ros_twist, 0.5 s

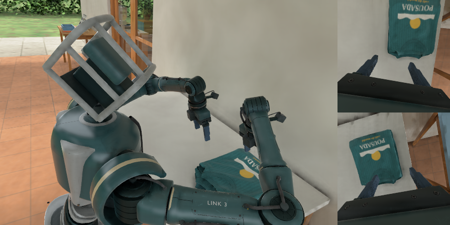R 515 -184 283, 34 0 -94, 0 -100 0, 84. L 446 43 267, 26 -5 -97, -18 -98 0, 84. Base. Camera -84 -600 757, 44 78 -45, 88 -47 6

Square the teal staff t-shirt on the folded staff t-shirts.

right_twist: {linear: {x: -0.077, y: -0.011, z: 0.020}, angular: {x: 0.00, y: -0.02, z: 0.00}}
right_gripper: {position: 0.088}
left_twist: {linear: {x: -0.108, y: 0.005, z: 0.015}, angular: {x: 0.00, y: 0.07, z: -0.04}}
left_gripper: {position: 0.090}
cmd_vel: {linear: {x: 0.000, y: 0.000}, angular: {z: 0.000}}
